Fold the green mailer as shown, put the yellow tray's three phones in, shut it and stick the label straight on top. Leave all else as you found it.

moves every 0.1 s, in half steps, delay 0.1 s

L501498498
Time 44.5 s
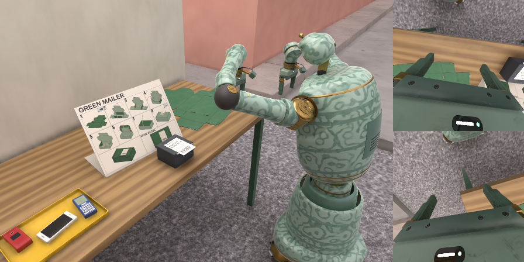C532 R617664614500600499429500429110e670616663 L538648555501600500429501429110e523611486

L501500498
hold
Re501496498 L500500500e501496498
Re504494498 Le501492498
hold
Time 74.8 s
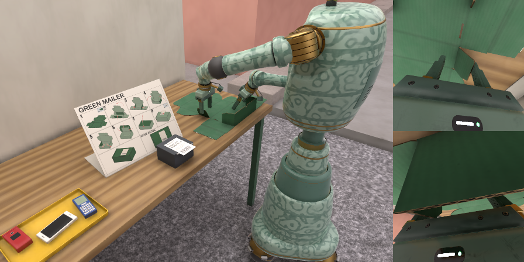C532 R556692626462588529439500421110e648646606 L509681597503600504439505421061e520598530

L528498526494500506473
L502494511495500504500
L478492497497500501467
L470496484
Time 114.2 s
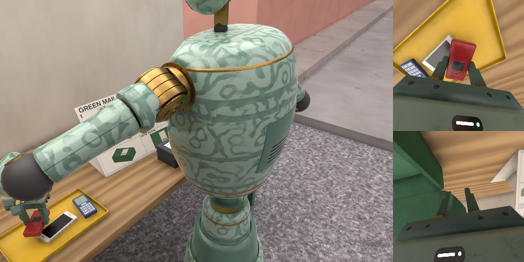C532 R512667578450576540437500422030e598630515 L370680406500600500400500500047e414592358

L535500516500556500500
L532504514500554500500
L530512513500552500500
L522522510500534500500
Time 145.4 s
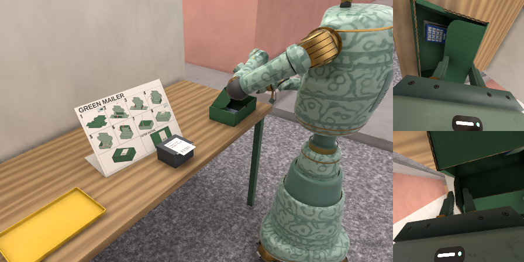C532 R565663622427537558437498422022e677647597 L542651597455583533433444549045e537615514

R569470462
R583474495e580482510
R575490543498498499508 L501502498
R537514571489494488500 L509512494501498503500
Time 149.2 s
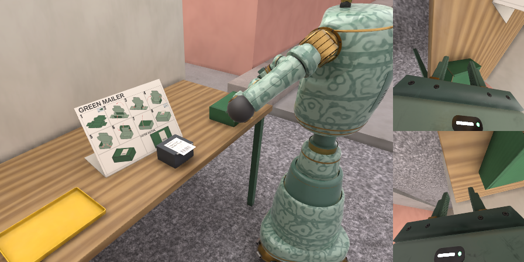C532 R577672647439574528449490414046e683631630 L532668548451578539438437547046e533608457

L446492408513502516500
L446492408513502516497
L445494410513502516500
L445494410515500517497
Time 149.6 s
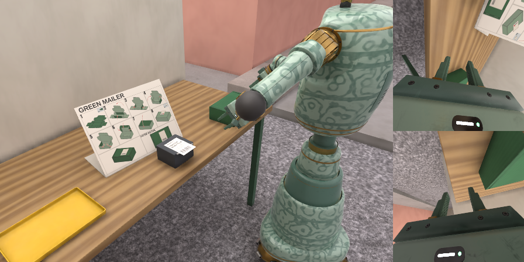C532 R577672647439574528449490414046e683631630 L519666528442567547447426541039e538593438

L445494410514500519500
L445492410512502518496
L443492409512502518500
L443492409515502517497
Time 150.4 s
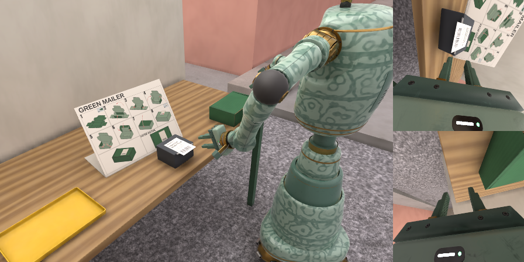C532 R577672647439574528449491414046e683631630 L496664490430540559469409526029e545576427

L490496483
L498498496
hold
hold
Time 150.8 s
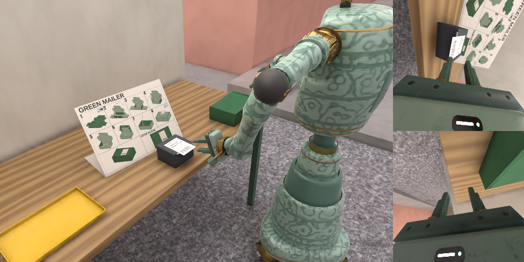C532 R577672647439574528449491414046e683631630 L494663486429537560471407524029e545576427

hold
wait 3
L483528510509500511497
L468554522519500522500e483598537
L464552529519502522500e483598544
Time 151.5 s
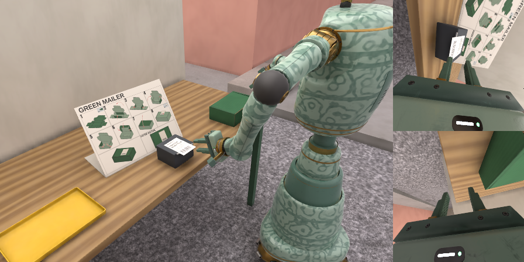C532 R577672647439574528449491414046e683631630 L492667488427531562476405520026e543586430

L465532530515500517500
L473518525
L479508520502500504500
L488502511
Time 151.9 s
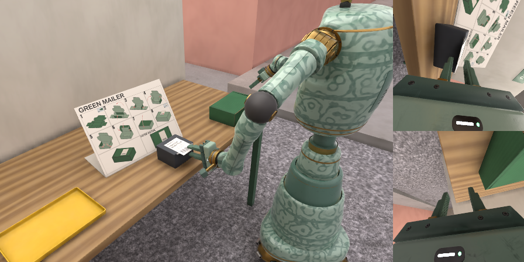C532 R577672647439574528449491414046e683631630 L485674494425518564486402511026e542597436

hold
hold
hold
L500498500500500500474
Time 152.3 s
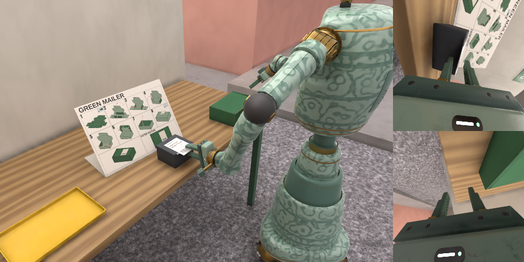C532 R577672647439574528449491414046e683631630 L484674495425517564487401511026e542597437

hold
hold
L501508498
L501506498
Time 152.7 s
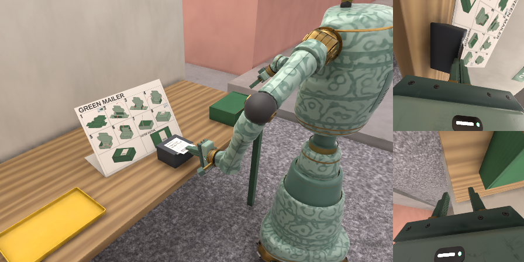C532 R577672647439574528449491414046e683631630 L484673495425515564489401510000e542597437

L503500495
L506492494
L511478491
L516466487499498497500
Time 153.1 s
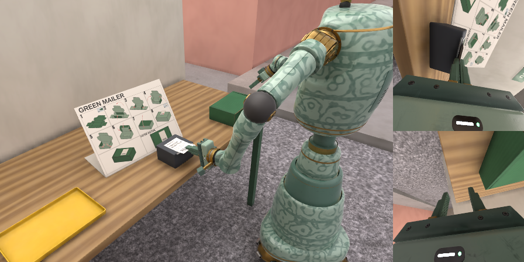C532 R577672647439574528449491414046e683631630 L485671494425517564487401511000e542595435

L513450487
L512444489
L509462494
L504486498
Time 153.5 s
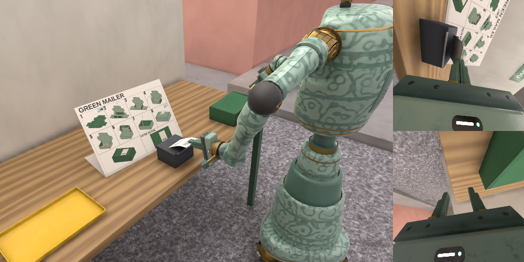C532 R577672647439574528449491414046e683631630 L487661492425518564486402511000e543585430

L500498500
hold
L503498507
R496496495497502498500 L520498535
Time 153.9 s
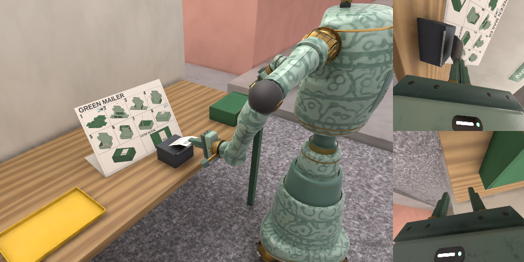C532 R577672647439574528449491414046e683631630 L487661492425517564486402511000e543585430

R491494492496502495500 L538496569
R487494491496500492500 L547496587
R487494491496500492497 L549496588
R487494491496500492500 L549496588
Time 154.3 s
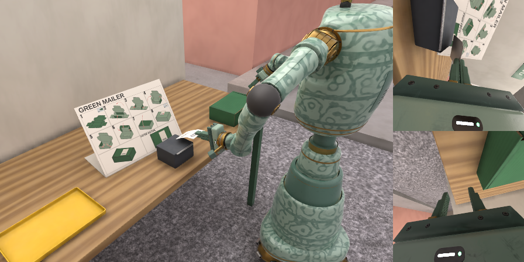C532 R574671645442578526448490415042e678631630 L496661508425518563486402511000e542591433

R490494491496500492500 L548496586500498500500e489544531
R488494489494502491500 L547496587e489548538
R488494489494502491500 L547496587e492552540
R487492491496500492500 L548496586502500501500e494556544
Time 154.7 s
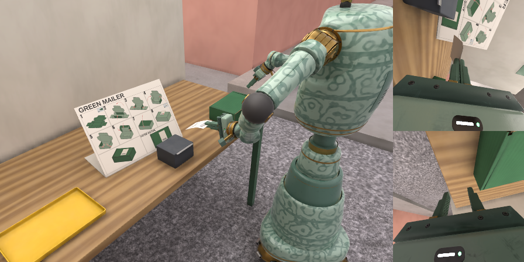C532 R572669643448582523447490416043e672632630 L506660527424518562486402511000e540601440

R488492489496500492500 L548498586
R490494491494500491500 L547496587
R490494491494502491497 L547496587500498500500
R487494491496502492500 L548496586
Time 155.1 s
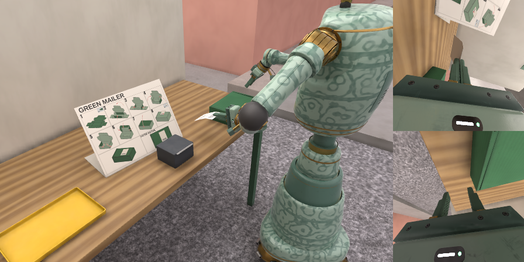C532 R569668641453586520446490416040e666632630 L517660546423517562486402510000e540614452

R487494491496500492500 L548496586e511556570
R488494489494500494500 L548496586e512552576
R488492489494500494500 L550498587e520552578
R488494489494502491500 L551498585500498500500e526552580
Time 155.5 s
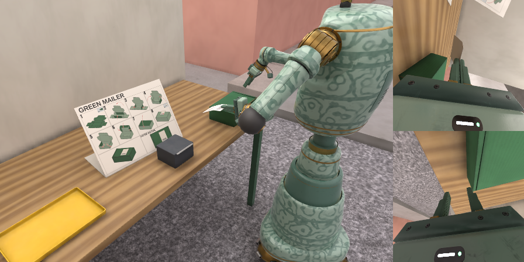C532 R566667639457589517446490417040e661631630 L527659564423517561486402511000e544626467

R488494492494502491500 L553500582e532546582
R488494489496500492500 L556502581e537542581
R490492491496500492497 L557504580501500503500e542536581
R488494489496500492497 L557506580e545532581
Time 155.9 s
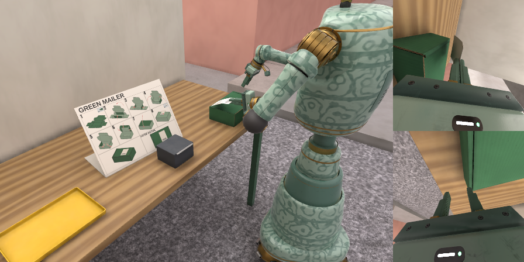C532 R564666637463592514444490418038e654630630 L539660582422517560486401510000e552635485

R487494491496502492500 L557504580500500500500e548526583
R488494489496502492500 L557504580e551520582
R488492489494500494500 L555502576500500500500e550512580
R488494489493500493500 L541502557e539506560
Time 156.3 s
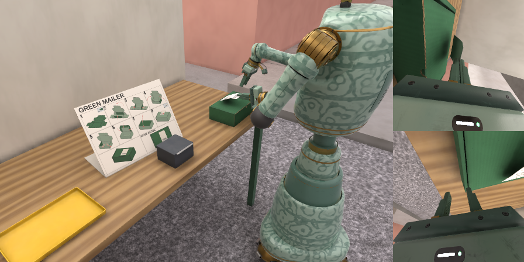C532 R561664635468594511443490418037e648629629 L551661599421517559487401510000e562639502

R490494491496500492500 L525502534500500500500e523502535
R493496493 L511502512
R497496498498500499500 L503500502
hold
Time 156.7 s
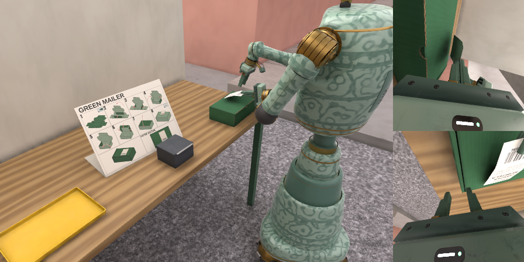C532 R559664634472596508443490419037e645628629 L554662603421517559487401510000e566640507

hold
hold
R501500498
R501502498
L501500498
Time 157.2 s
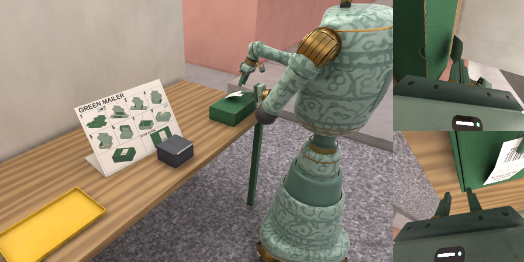C532 R559664634472596508443490419037e645628629 L554662603421517559486401510000e566640507

hold
hold
hold
L496508499
R496500495501502498500 L491516499
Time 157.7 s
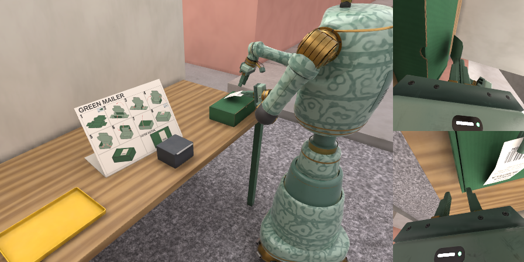C532 R559664634472596508443490419037e645628629 L554662603421517559486401511000e566640507

R472508474504502498500 L494520498
R446514451505502496500 L501520498
R433516438506502494500 L505522496
R433516438508504496500 L506524494501500498500
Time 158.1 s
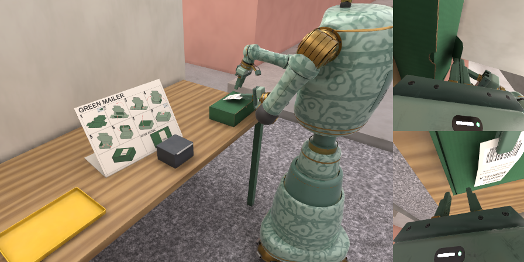C532 R550667625475596511441494419037e634627623 L554667603421517559487401510000e567640507

R433518438508504496500 L509522494
R438518441508502496500 L509518494
R461520464 L505510496
R486522488
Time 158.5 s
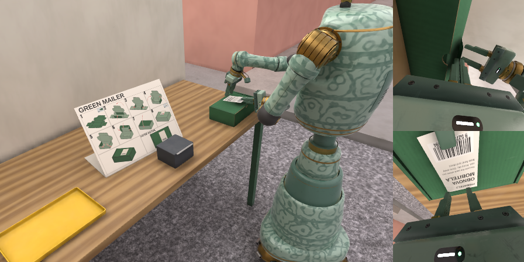C532 R538671614479596517440501420037e621624613 L555671602421517559486401510000e568641506

R500524500
R503520499
R501510498
hold
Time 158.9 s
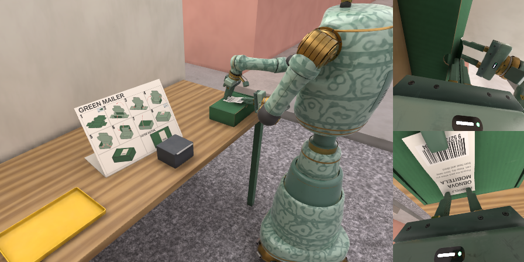C532 R538674614478596517440500420037e622624612 L555671602421517559486401510000e568641507

hold
L501500498500500500510
L501500498500500500509
hold
hold
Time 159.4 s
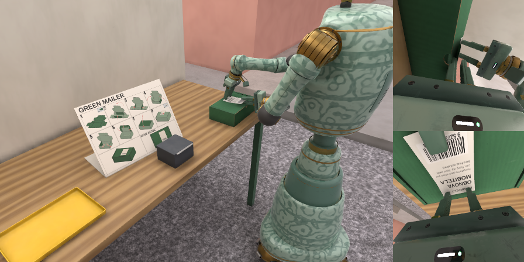C532 R538674614478596517440500420036e622624612 L555671602421517559486401510008e568641506

L508498491
L523494480
L536494471e512508482
L548498465e520512477
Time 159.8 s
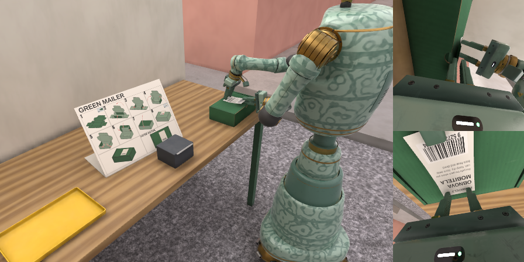C532 R538674614478596517440500420036e622624612 L559670599421517559486402510008e570642504

L538516468496500495500e519512479
L514540476492500487500e508506484
L489548488491500489500
L477540499494500494500
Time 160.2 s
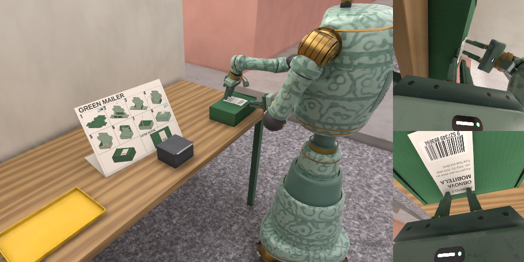C532 R538674614478596517440500420036e622624612 L564675593423524559481403514008e572643500

R515508488 L478524504
R540510469 L488510504
R562512455
R571512449
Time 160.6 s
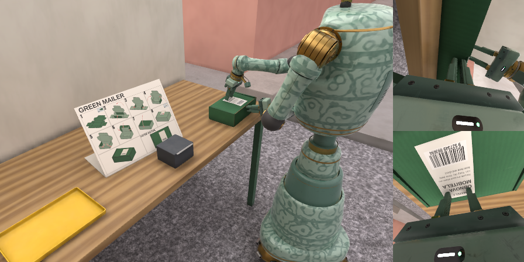C532 R542674610477596518440500420036e628629612 L562680593423526558480403515008e571643500

R573514445e551540489
R573514445e552536487
R558514460
R535512477
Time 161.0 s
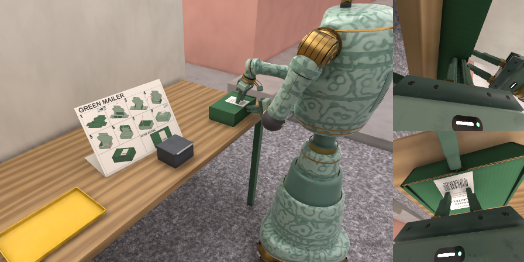C532 R556674600476595518440500420036e638636609 L562680593423526558479403515008e571643500

R513500492 L500498493
R504476498 L509494472
R520460513499500497508 L500484447500500500517
R553462536 L477470427
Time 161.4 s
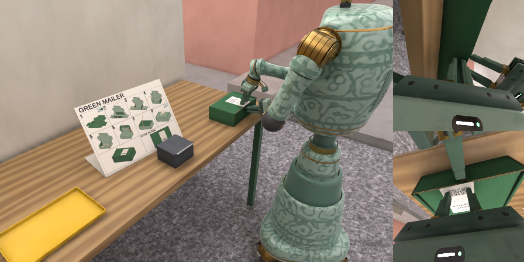C532 R558671599477596517440500420037e639637608 L562679590423526558479403516008e570644495

R574472555498500499516 L455462419500498500523e447482418
R580474564 L448458417e442472418
R581474566501500498507 L445458417500500500517
R582476565 L444458414
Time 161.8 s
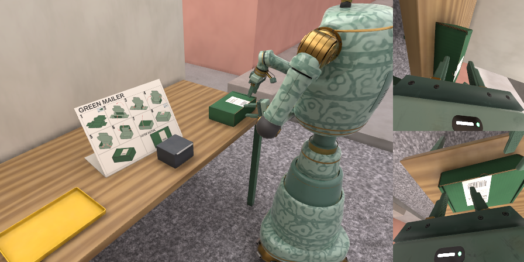C532 R573665610477596516440499420060e653639615 L553671572423527558479404516056e558638477

R566480549 L458468433
R534490525 L481484468
hold
hold
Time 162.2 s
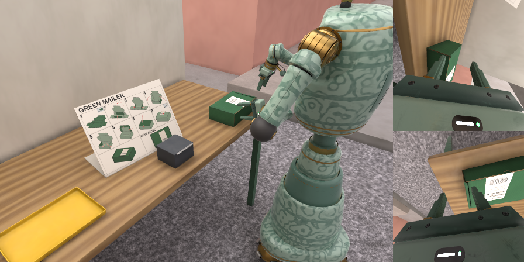C532 R584661618478596517440500420060e661638619 L546666561423526559479404516059e554634468

hold
hold
hold
hold
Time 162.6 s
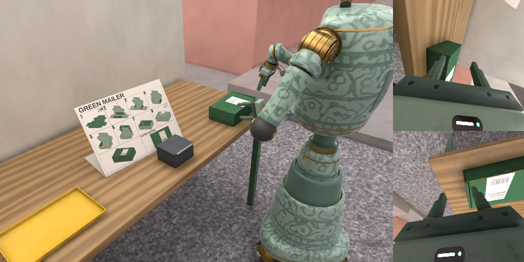C532 R584662618478596517440500420060e661638619 L546666562423526558479403516059e554634468

R499498502
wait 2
R503500499
R497500498500500500495 L498498503500500500496
R467504488 L487494523496500495500
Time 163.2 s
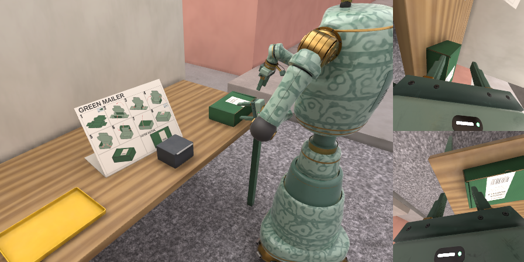C532 R584661618478596517440500420060e661638619 L546666562423526558479403516059e554634468

R435508475500500500495 L476488542492500490496
R418510469 L471486553490500486500e478496543
R415510469500500500494 L470486555490500486495e478494548
R416512470 L470488555489500488500e482494548
